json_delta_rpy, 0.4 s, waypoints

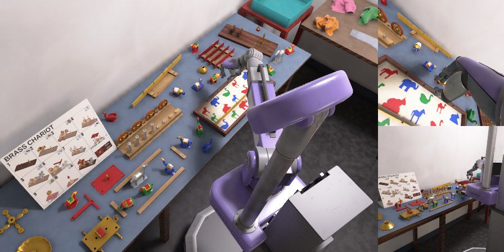R 618 -251 171, 0 -2 -100, 96 30 0, 18, tips 15 31 122, 23 64 123, 6 64 123, -8 31 78, -18 32 70. Base. Camera -230 609 1405, 46 -35 -82, -54 -84 5

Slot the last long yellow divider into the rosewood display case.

{"arm": {"position": {"x": 123.8, "y": 107.9, "z": 0.7}, "rotation": {"roll": 0.7, "pitch": -0.4, "yaw": 2.8}, "thumb": {"thumb_x": 0.1, "thumb_y": -0.4, "thumb_z": 0.0}, "index": {"index_x": 0.0, "index_y": 0.2, "index_z": 0.1}, "middle": {"middle_x": 0.0, "middle_y": 0.1, "middle_z": 0.0}, "ring": {"ring_x": 0.0, "ring_y": -0.2, "ring_z": -0.5}, "little": {"little_x": 0.3, "little_y": 0.3, "little_z": 0.5}}, "base": {"forward": 0.0, "left": 0.1, "turn_left": 0.0}}
